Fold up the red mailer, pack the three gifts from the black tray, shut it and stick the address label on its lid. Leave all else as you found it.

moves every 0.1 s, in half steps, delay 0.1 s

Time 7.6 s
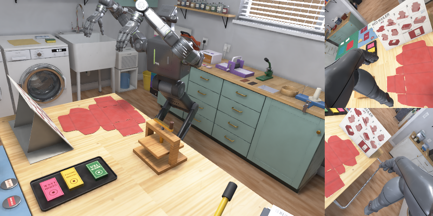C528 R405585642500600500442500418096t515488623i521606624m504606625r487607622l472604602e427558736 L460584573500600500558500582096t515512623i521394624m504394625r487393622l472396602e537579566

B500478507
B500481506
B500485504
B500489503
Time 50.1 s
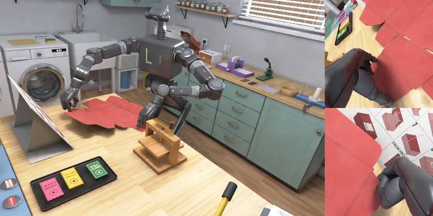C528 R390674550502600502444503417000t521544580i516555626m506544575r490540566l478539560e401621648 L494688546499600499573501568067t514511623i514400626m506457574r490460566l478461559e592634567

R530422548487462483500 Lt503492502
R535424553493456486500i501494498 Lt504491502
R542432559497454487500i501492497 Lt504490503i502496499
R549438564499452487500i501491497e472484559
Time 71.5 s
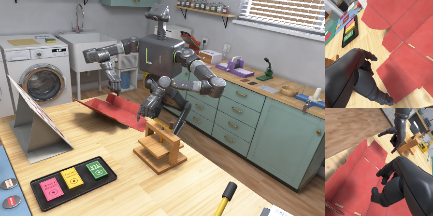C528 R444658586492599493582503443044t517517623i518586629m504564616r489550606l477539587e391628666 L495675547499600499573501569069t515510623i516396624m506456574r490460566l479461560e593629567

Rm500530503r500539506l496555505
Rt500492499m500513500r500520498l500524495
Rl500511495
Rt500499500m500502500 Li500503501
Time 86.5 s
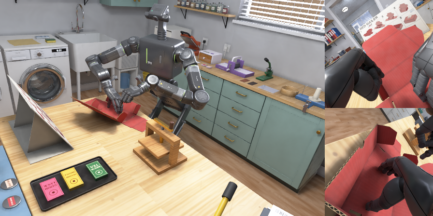C528 R445687586495599490582499442085t515495624i521596625m504595625r488597622l472597606e394642672 L461664557455587478567549556000t521456580i518452625m506456574r490460566l478461559e573654570

L557496476495558485500
L550500478497552487500
L543504481498546489500e549410490
L541508480498542489500
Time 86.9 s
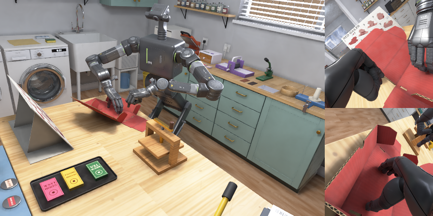C528 R445687586495599490582499442085t515495624i521596625m504595625r488597622l472597606e394642672 L471664554459591491587542526000t521456580i518452625m506456574r490460566l478461559e589634567

L540510478498538491500
L537512480498538491500
L537516482496542489500e505510505
L543520481497550487500e497526503
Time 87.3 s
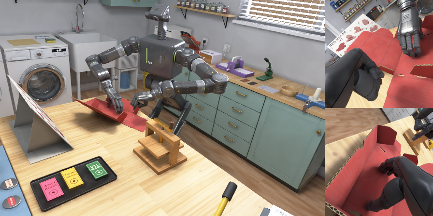C528 R445687586495599490582499442085t515495624i521596625m504595625r488597622l472597606e394642672 L480666551463593499593537502000t521456580i518452625m506456574r490460566l478461559e595623566

L549522480497556485500
L551522481495558485500
L549522480495558487500
L547524482497554487500
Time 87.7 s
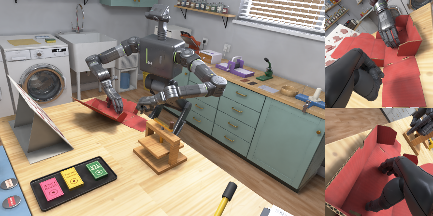C528 R445687586495599490582499442085t515495624i521596625m504595625r488597622l472597606e394643672 L490670547474596508590527467000t521456580i518452625m506456574r490460566l478461559e593628566

L540520484497546487500
L523510489498528491500
L507504495499512496500
hold
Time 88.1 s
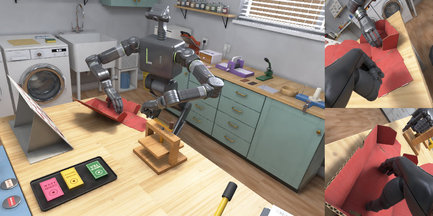C528 R445687586495599490582499442085t515495624i521595625m504595625r488597622l472597606e394642672 L498674545482598512580522444000t521456580i518452625m506456574r490460566l478461559e588629564

hold
L498500500
Lt500500504i499495501
Lt499504522i497479504
Lt496524540i497459503
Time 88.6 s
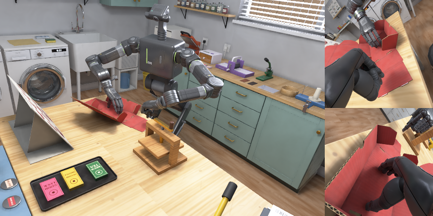C528 R445687586495599490582499442085t515495624i521595625m504595625r488597622l472597606e394642672 L498674545482598512580522444000t521456583i517450625m506456574r490460566l478461559e587629564

Lt495548538i498451499l501500500
Lt496550519i500462495
Lt499532502
Lt499514497
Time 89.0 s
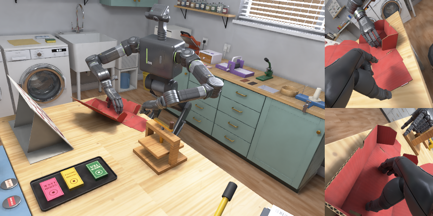C528 R445687586495599490582499442085t515495624i521595625m504595625r488597622l472597606e394642672 L498674545482598512580521444061t516503625i515398625m506456574r490460566l478462559e587629564

hold
hold
L498504500t500493501i500502501
L498510500t500487502i500507502
L496516499t500486500i500511502
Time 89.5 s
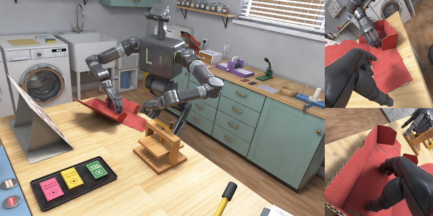C528 R445687586495599490582499442085t515495624i521596625m504595625r488597622l472597606e394642672 L498674545482598512580521444070t515510623i515395624m506456574r490460566l478462559e587629564

L496516499t500487493i500512501
L496518499t500489487i500511495
L498518500t501489484i500510490
L498518500t500495491i500511484
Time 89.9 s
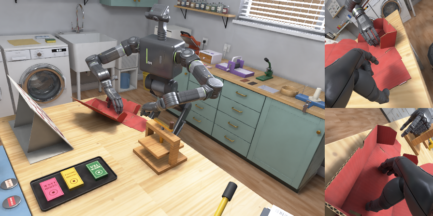C528 R445687586495599490582499442085t515495624i521596625m504595625r488597622l472597606e394642672 L498677545482598512580521444043t515491618i515410625m506456574r490460566l478462559e587630564

L498516500t500497496i501506493
L498516500t500493497i500503503m500500498r500500499l501499499
L498516500t501498498i501502496m500501500r501500500l501499500
L498514500t500498500i500504496m500500499r500500499
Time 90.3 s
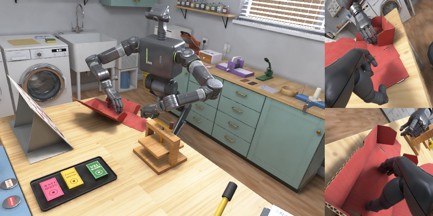C528 R445687586495599490582499442085t515495624i521595625m504595625r488597622l472597606e394642672 L498680545482598512580522444031t516484608i515420614m506456574r490460566l479461559e587632564

L496512499t500502500i499497498m500500501r500500501l500500501
L496510499t500501500i499498500
L496510499t500502499i500500496
Li501502496
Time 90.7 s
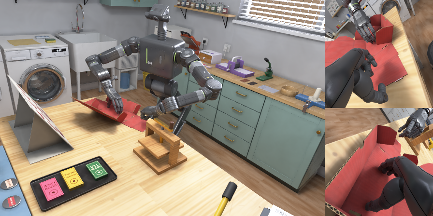C528 R445687586495599490582499442085t515495624i521595625m504595625r488597622l472597606e394642672 L498683545482598512580522444030t516483607i515420612m506457574r490460566l479461560e586633565

hold
hold
L497514503498500498500
L495526505e498502502
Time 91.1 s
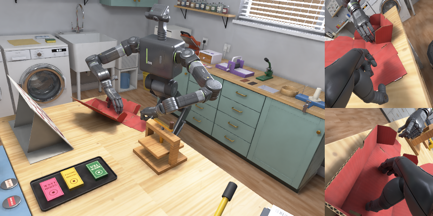C528 R445687586495599490582499442085t515495624i521596625m504595625r488597622l472597606e394642672 L498684545482598512580521444030t516484607i516422608m506457574r490460567l479461560e586633565

L494534507
L493528505
L495522503
L494512501
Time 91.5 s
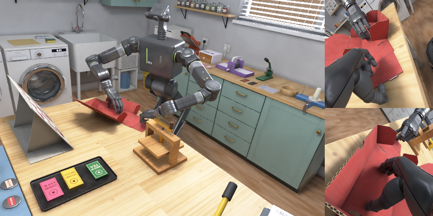C528 R445687586495599490582499442085t515495624i521596625m504595625r488597622l472597606e394642672 L497690546483598512580520444030t516484607i516422608m506457574r490460567l479461560e585635565

L496506501
L493504503
L491504504
L488504508
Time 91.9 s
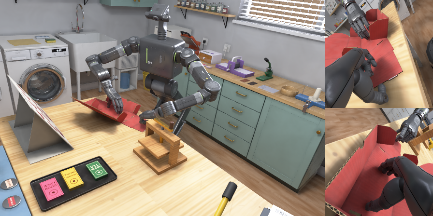C528 R445687586495599490582499443085t515495624i521595625m504595625r488597622l472597606e394642672 L496690546483598511580520444030t516484607i516422608m506457574r490460567l479461560e585635565

L486502509
L485502511
L486494509
L488486508t500499500
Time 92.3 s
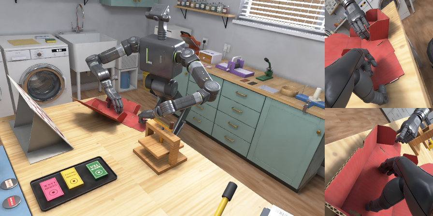C528 R445687586495599490582498443086t515495624i521595625m504595625r488597622l472597606e394642672 L495690547484598511580520444031t516485607i516422608m506457574r490460567l479461560e584635565

L488478508
L488470508t500497499
L485466511t500496498
L480464514t500495498
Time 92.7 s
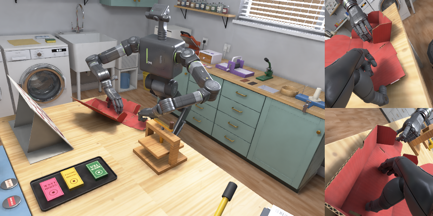C528 R445687586495599490582498443086t515494624i521595625m504595625r488597622l472597606e394642672 L494686548483598511580520444033t516487608i516422608m506457574r490460567l479461560e585634564

L478468518
L475472519t499494497
L471478522
L468480524t499494498e487492493
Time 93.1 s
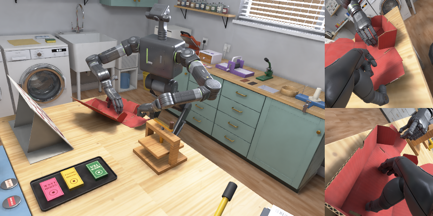C528 R445687586495599490582498443086t515494624i521595625m504595625r488597622l472597606e394642672 L492680549484598510581519444031t516485607i516422608m506457574r490460567l479461560e584632564

L466488525t499495498
L466494525
L468500524
L476504517t500501500
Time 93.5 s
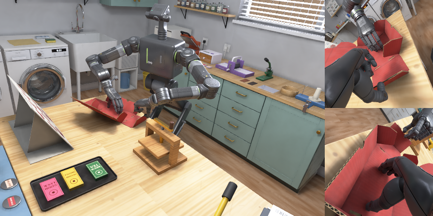C528 R445687586495599490582498442085t514495624i520596625m504595625r488597622l472597606e394642672 L487675553483598510580520444025t516479605i516422608m506457574r490460567l479461560e582630562

L498502500
L522502482t500504501
L540510468503500503500
L547520463t500504501
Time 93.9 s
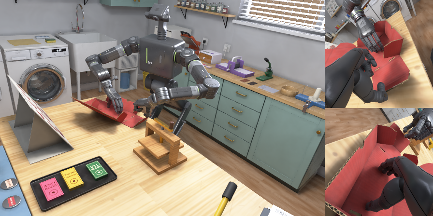C528 R445687586495599490582499442085t515495624i521596625m504595625r488597622l472597606e394642672 L488675552483598511580520444027t516481606i516422608m506457574r490460567l479461560e582630562

L544538467503500503500
L537548473503500503500
L522538484
hold
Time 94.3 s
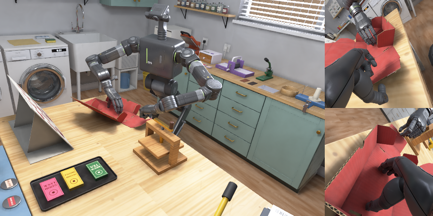C528 R445687586495599490582499442085t515495624i521596625m504595625r488597622l472597606e394642672 L497682546481597513580523444030t516484607i516422608m506457574r490460567l479461560e586633565

L498502498
hold
hold
L494506501502500502500
L491510502e498502500
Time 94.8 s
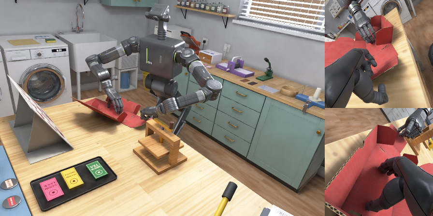C528 R445687586495599490582499442085t515495624i521596625m504595625r488597622l472597606e394642672 L497683546481597513580524444030t516484607i516422608m506457574r490460567l479461560e587634565

L488512508503500505500e495502497
L483508511503500505500
L479502514503500505500
L476500515503500503500
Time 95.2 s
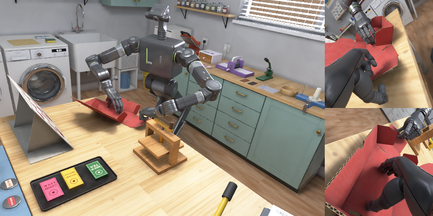C528 R445687586495599490582499442086t515495624i521595625m504595625r488597622l472597606e394642672 L495685547477596515579527445030t516484607i516422608m506457574r490460567l479461560e586634565

L474492517
L471488518
L469484518
L471488518
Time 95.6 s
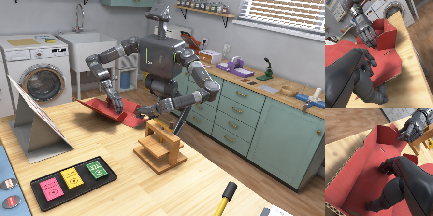C528 R445687586495599490582499442086t515495624i521595625m504595625r488597622l472597606e394642672 L490684551476596516579529445030t516484607i516422608m506457574r490460567l479461560e584635564

L476490517
L480488514
L481476510
L481462512498500498500t501500500
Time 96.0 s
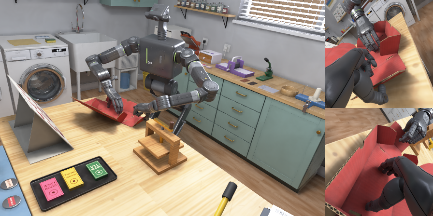C528 R445687586495599490582499443086t515495624i521595625m504595625r488597622l472597606e394642672 L486681554477596516579529445030t516484607i516422608m506457574r490460567l479461560e582635564

L474452517495500495500
L466448523494500490500
L455452529492500488500t500499500e465468482
L449456534491500486500
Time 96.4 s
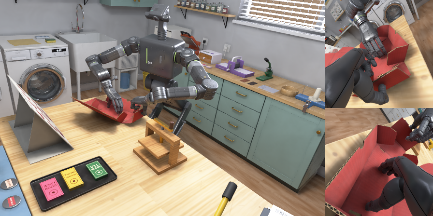C528 R445687586495599490582499442086t515495624i521595625m504595625r488597622l472597606e394642672 L481672557481597513580524444030t516485607i516422608m506457574r490460567l479461560e580632562

L447464535490500488500
L447474537492500488500
L447484537494500490500t499499499
L444490539493500492500
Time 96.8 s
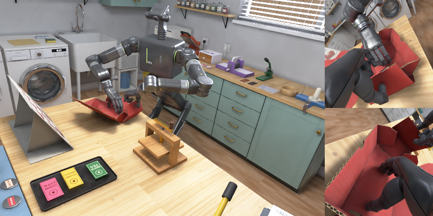C528 R445687586495599490582499442086t515495624i521595625m504595625r488597622l472597606e394642672 L472666564489599508581514443030t516484607i516422608m506457574r490460567l479461560e571627559

L444500539493500492500
L447506537493500492500e444488494
L452512530
L467512521
